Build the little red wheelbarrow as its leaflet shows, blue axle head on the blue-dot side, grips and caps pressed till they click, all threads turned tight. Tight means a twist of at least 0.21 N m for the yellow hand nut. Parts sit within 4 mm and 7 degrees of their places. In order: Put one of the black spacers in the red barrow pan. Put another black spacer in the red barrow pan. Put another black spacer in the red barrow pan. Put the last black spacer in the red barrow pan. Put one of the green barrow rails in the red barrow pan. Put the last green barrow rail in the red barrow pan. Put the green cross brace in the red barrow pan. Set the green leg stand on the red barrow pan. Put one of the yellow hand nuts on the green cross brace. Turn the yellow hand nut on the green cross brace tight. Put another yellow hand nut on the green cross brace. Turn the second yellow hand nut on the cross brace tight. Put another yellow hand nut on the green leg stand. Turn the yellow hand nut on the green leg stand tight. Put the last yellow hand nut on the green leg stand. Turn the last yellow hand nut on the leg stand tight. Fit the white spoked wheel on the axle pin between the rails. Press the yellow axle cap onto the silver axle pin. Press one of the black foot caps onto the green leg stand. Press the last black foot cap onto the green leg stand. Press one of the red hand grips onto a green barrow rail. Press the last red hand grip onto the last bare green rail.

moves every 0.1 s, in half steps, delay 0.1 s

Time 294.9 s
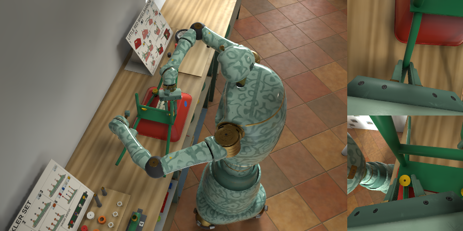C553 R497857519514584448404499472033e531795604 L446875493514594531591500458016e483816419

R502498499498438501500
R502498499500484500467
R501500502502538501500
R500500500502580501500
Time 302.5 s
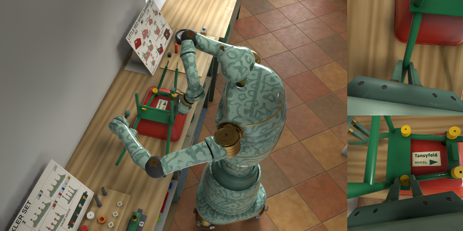C553 R497857519444583504507500600026e522788585 L447875493515594531591500458016e483816419

R501500498498498501510
R501500498498468501507
R501500498500422500500
R502500499500390500500e560514612
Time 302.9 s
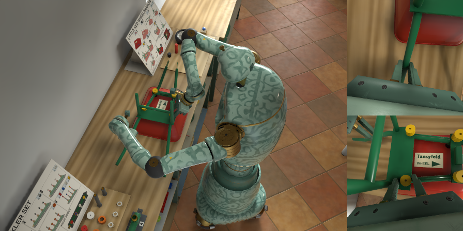C553 R497857519446583490481499598036e525790593 L447875493515594531591500458016e483816420

R503500497498382499500
R503498497498390499500e553496568
R501496498498408501500
R501496498496420501500e519476513
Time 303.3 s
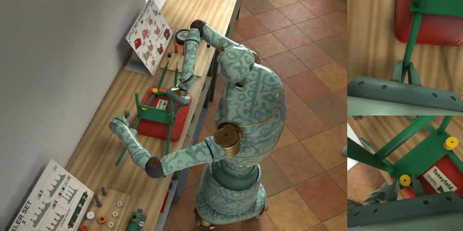C553 R497857519469584456418499557033e536789608 L447875493514594531591500458016e483816419

R501496498496424501500
R501496498498426501500
R503500497498426501500
R501498498498422501500e476542482
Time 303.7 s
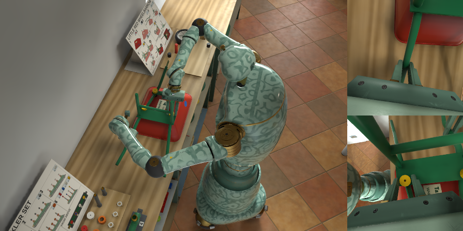C553 R497857519496584446400499506033e535790607 L447875493514594531591500458016e483816420

R504498499500410500500e465548467
R504498501500404500500
R504498499498434501500
R501498498500478500467
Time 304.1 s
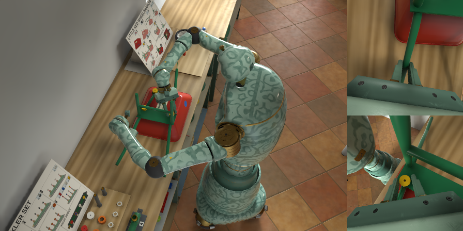C553 R498857518527584453414499449033e528797599 L447875493514594531591500458016e483816419

R500502500502532501500
R496502501501578502500
R496500501501594502500
R499500502500590500500
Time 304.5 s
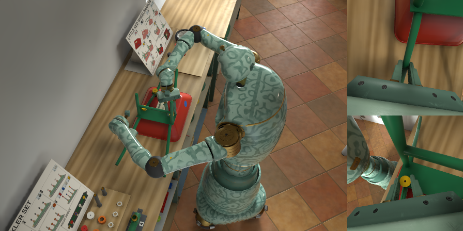C553 R497857518504584446401498489027e534796607 L446875493514594531591500458016e483816419

R499500502500586500500e524484524
R499500502499580498500
R501500502499580498500
R501500504499580498500
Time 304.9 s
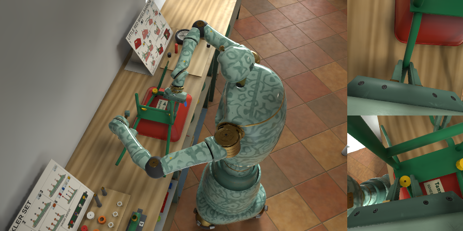C553 R497857518472583452412498548027e537793610 L446875493514594531591500458016e483816419

R501502504499592498500
R503500503499606498500
R502500499498616499500
R501500498498616499500
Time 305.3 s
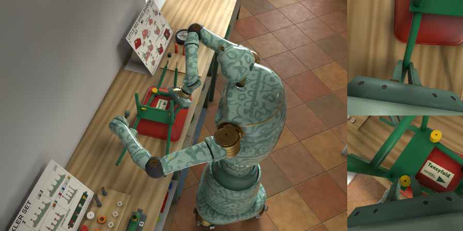C553 R496857519447583484470499595026e527792598 L447875493515594531591500458016e483816419

R503500497498582499500e458480406
R505500494496534501510
R503500497498474501507
R503500495498418499500
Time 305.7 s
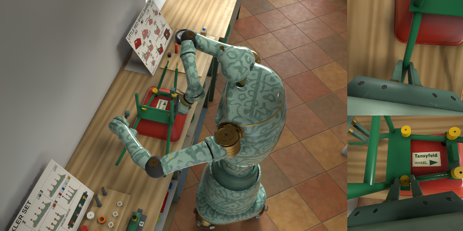C553 R497857519444583499498500600033e523790588 L447875493515594531591500458016e483816420

R501500498498388499500
R504498499498380501500e567506601
R503498497498392501500
R503496495496410501500
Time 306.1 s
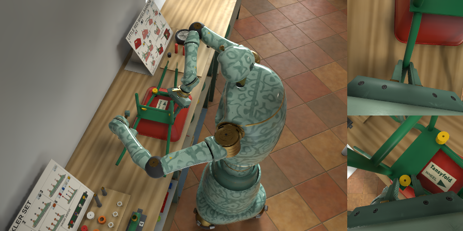C553 R497857519463584461426499567033e535791607 L447875493514594531591500458016e483816419

R503496497496422501500e515482510
R501496498498424501500
R501496498498424501500
R501498498498422501500
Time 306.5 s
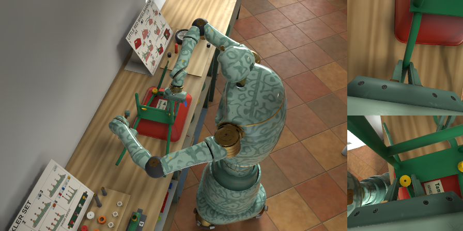C553 R497857518489584447402499517033e536791608 L447875493514594531591500458016e483816419

R504498499498416501500
R504498499500406500500
R504498499500408500500
R504498499498444501500
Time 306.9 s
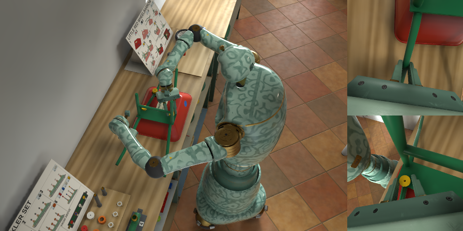C553 R497857519524584452411499455033e528795600 L447875493514594531591500458016e483816419

R502500499500490500467
R500502500502544501500
R496502501501582502500
R498500501500592500500
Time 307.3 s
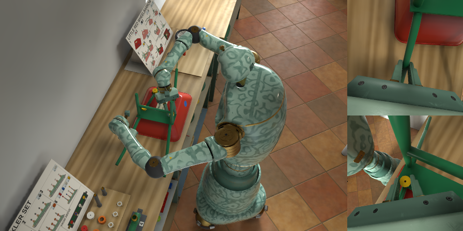C553 R497857518512584447403499476027e532795604 L446875493514594531591500458016e483816419

R498500501500586500500
R499500502500580500500e523478522
R501500502500580500500
R501502504499578498500e502492499
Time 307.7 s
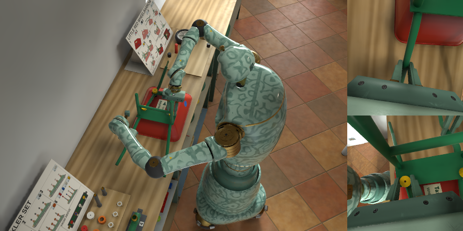C553 R497857518478583449407498537027e537790609 L446875493514594531591500458016e483816419

R503502503499576498500
R503502503499588498500
R503500503499602498500
R502500501499612498500
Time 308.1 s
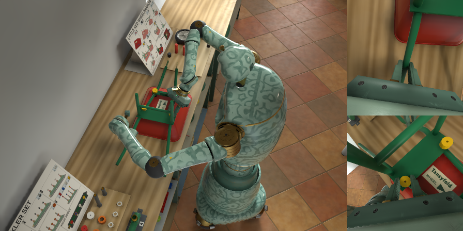C553 R496857519452583472448498585027e531791603 L447875493515594531591500458016e483816419

R504500499498618499500e434484382
R503500497496590499500
R503500497498542499510
R503500497498486499505
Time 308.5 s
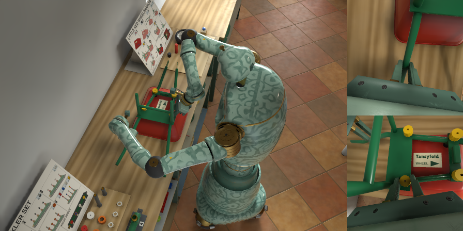C553 R497857519444583503506500600039e522789586 L447875493515594531591500458016e483816420

R501500498500440500500
R502500499500414500500
R503498497498406501500
R503498497498404501500e554502576
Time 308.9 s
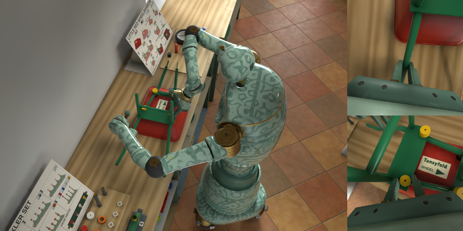C553 R497857519451583475454499589033e530792601 L447875493514594531591500458016e483816419

R503498497500404500500
R503498497498410499500
R501496498498418499500e517476514
R500496500496430501500
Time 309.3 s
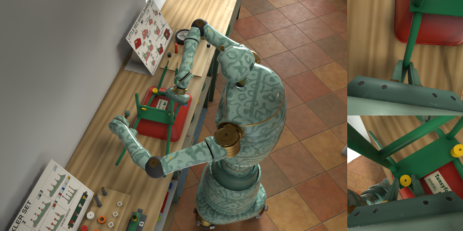C553 R497857519477584451409499542033e536788608 L447875493514594531591500458016e483816419

R499496498496460501500
R502498499498492501467
R500500500502530499500e499494498
R500500500502560499500
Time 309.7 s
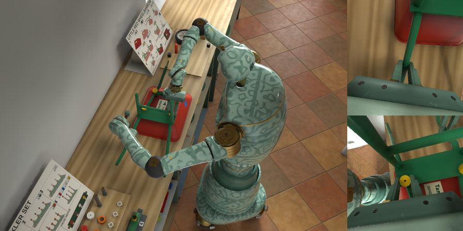C553 R497857518480584449406499534027e537788609 L447875493514594531591500458016e483816419

R501500502500578500500
R501500502500590500500
R500498500500596500500
R500498500498596501500
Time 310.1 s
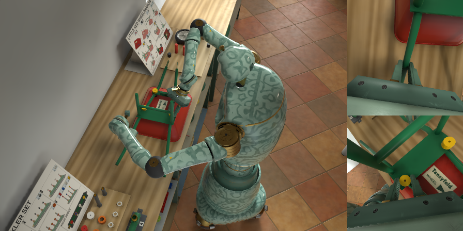C553 R497857519454583470444499583028e532788603 L446875493514594531591500458016e483816419

R499498498498594501500
R502498499498592499500
R502498499498572499500
R504498499500534500500
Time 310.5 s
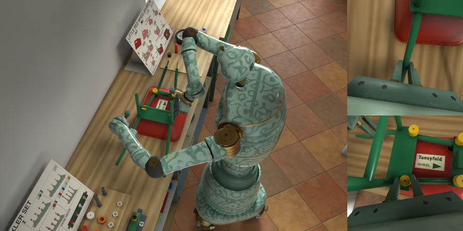C553 R497857519444583501502501600029e522788587 L446875493514594531591500458016e483816420

R504498499500510500500
hold
R501498498498502501510
R501498498500478500505e510496520
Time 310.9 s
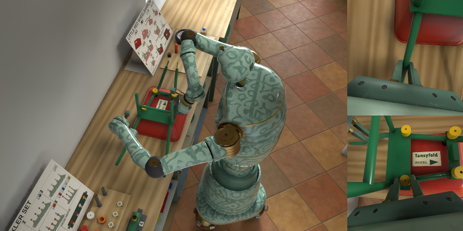C553 R497857519444583503507501600038e522788585 L446875493514594531591500458016e483816419

R501500498500442500500
R502500499499418498500
R504500499499412498500
R501498498498410501500e551502575
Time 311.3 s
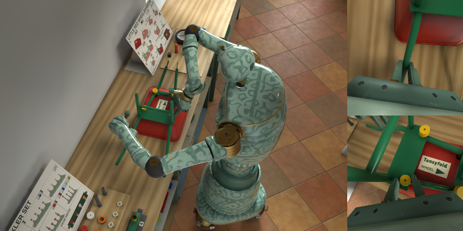C553 R497857519450584476456499590033e529789600 L446875493514594531591500458016e483816419

R503500497498408501500
R504498499498414501500
R502498499498422501500
R499496498498434501500e507480502
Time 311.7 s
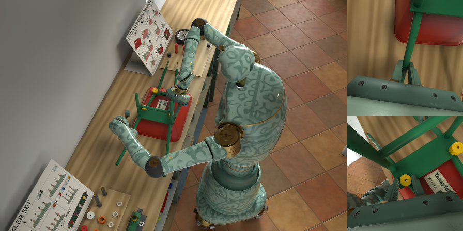C553 R497857519473584452412499547033e536787608 L446875493514594531591500458016e483816419

R499496498498462501500
R499496498500490500467
R502500499500516500500
R500498500500530500500
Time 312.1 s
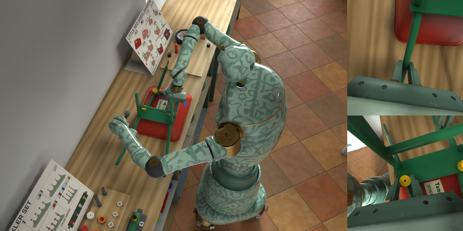C553 R497857519479584449407499536027e536785607 L446875493514594531591500458016e483816420

R502498499500522500500
R501498498
hold
hold
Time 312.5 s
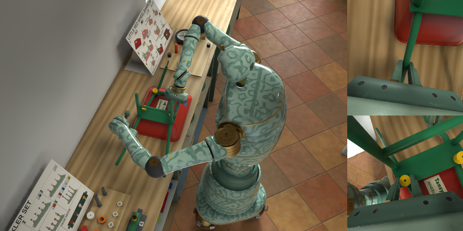C553 R497857519474583451411498545026e536784607 L446875493514594531591500458016e483816420

R501498498498502501500
hold
hold
R502500499501536498500e493512496
R500500500501570498500
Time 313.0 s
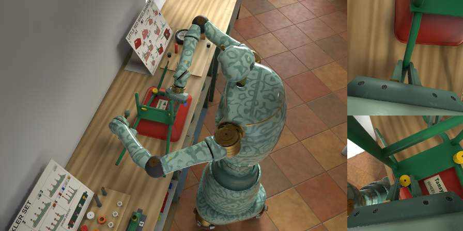C553 R497857519470584454415498552027e536785607 L446875493514594531591500458016e483816419

R500500500499592498500
R500500500498600499500
R501500502498604501500
R500498500500608500500e442488396
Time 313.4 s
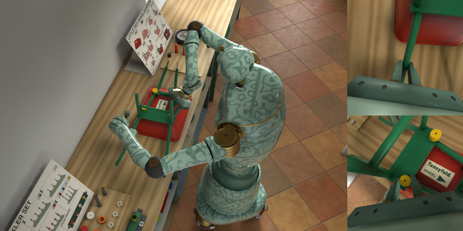C553 R497857519447583483469500595027e527787596 L446875493514594531591500458016e483816419

R500498500500584500500
R502500499500544500500
hold
hold
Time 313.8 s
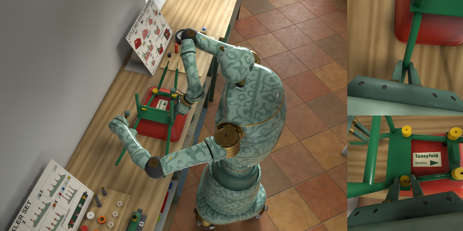C553 R496857519444583503506500600028e522785584 L446875493514594531591500458015e483816419

R504500499499502498510 L502500499500502500519
R504500499499502498508
hold
hold
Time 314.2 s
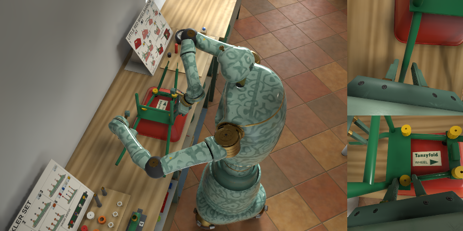C553 R497857519444583503507501600036e522785584 L447875492515594531590500457034e483816419

R501492502 L500492500
R501458504 L500460500
R503424510 L503422497
R504412541499496498500 L510398485500498500500
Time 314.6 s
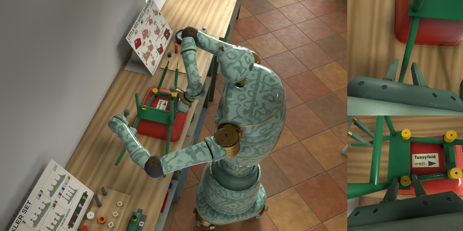C553 R497849519445583503507501600036e524780586 L446867492515594531590500457034e483812418

R504416576501492496500 L517394466502494499500
R505430601501490496500 L527412438506492498500
R506444611501490496500e603486616 L538436411507490496500
R504450613502490493500e611498607 L542446396507488496500
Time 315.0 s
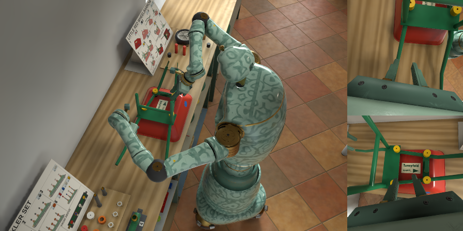C553 R498833539447585500500501600036e542775609 L451848480513593535593501462034e488804404

R505452615502488493500e616504591 L545450397507488496500
R505454617502488493500 L538456411505490496500
R504452618500490494500 L529460429505492496500
R504452618500490494500 L519446459
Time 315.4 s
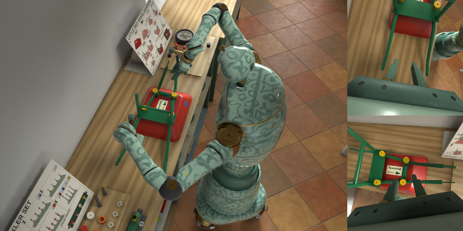C553 R499823564451587496492500600036e567777626 L459838461511591540595501470034e501802387

R504452618502490493500 L508432485
R505454617502488493500 L502430499499500498500
R505454617500488494500 L500440500
R505458603501490496500 L502464499
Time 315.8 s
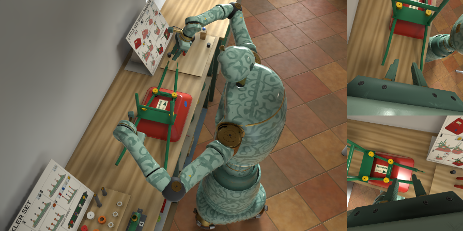C553 R500813589455589492483500599036e583782631 L460824459512591541596500471034e501797387

R503466582501494496500
R502482548
hold
R501500504502500499500
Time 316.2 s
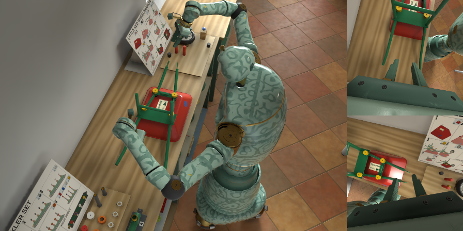C553 R501808600457590491480501598036e587783632 L460823459512591541596500471034e500796388

hold
hold
R500498500
B500498500
B499493500
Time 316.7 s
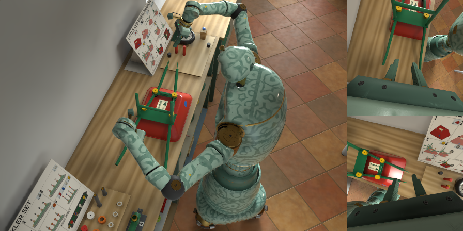C553 R501808600457590491480500598036e587783632 L460823459512590541596500471034e500796388

B498487500
B498482500
B498477500
B497473500
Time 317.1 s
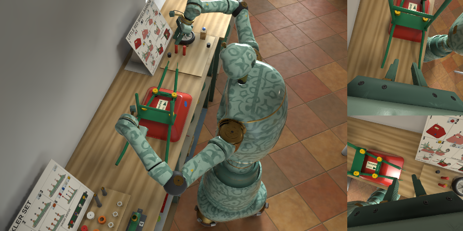C553 R504808607457590491480500598036e590783639 L463823466512590541596500471034e503796395

B496468500
B496464500
B496460500
B495455500
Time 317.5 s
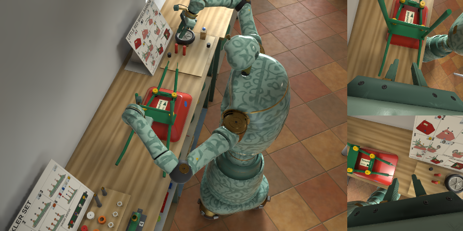C553 R510808621457590491480500598036e596783653 L469823480512590541596500471034e510796409

B495452500
B494449500
B494446501
B494444501
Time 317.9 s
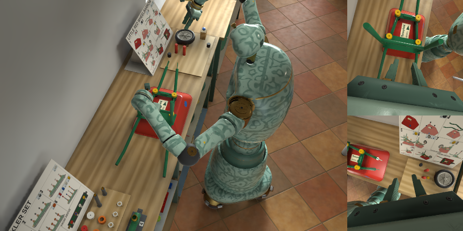C553 R519808641457590491480500598036e605783673 L478823500512590541596500471034e519796428

B494442500
B493441500
B493440500
B493439500
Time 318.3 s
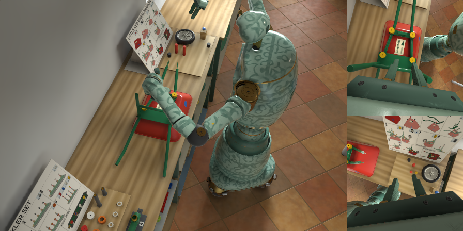C553 R529808664457590491480500598036e615783696 L488823523512591541596500471034e529796452

B493440500
B493440500
B494441500
B494442500
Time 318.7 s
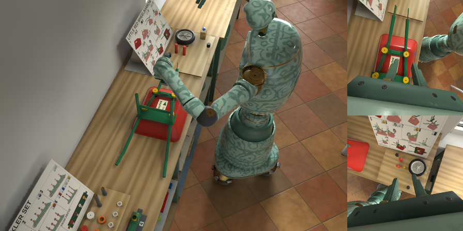C553 R539808688457590491480500598036e626783720 L499823547512590541596500471034e539796476

B494445500
B494446500
B494449500
B495452500
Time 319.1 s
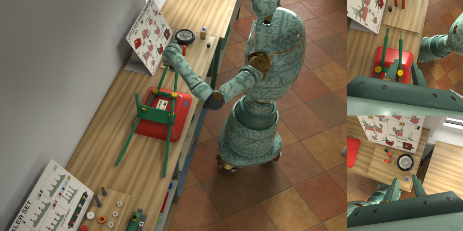C553 R549808710457590491480500598036e635783742 L508823569512591541596500471034e549796497

B495455500
B495460500
B496463501
B497468501
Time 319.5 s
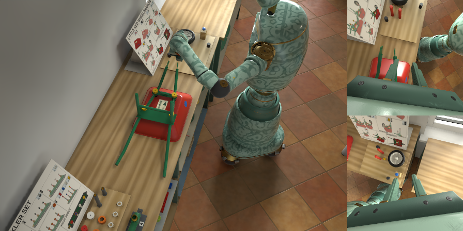C553 R556808726457590491480500598036e642783758 L516823585512591541596500471034e556796514

B497472500
B497477499
B498482500
B499487500
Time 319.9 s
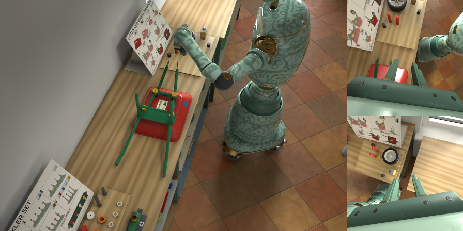C553 R560808736457590491480500598036e646783768 L520823595512591541596500471034e560796523

B499493500
hold
hold
hold
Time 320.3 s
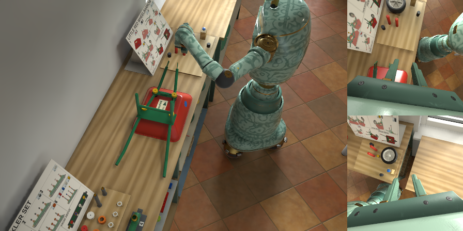C553 R561808737457590491480500598036e647783769 L520823596512591541596500471034e561796525

hold
L511510538502504499500
L525522578505508496500
L531528605507510496500
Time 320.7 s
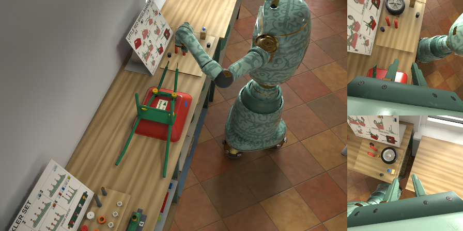C553 R561808737457590491480500598036e647783769 L523825604514590542595500468034e558798528

L534530615507510496500
L536532621509510495500
L538532622509510495500
L538532622509512495500
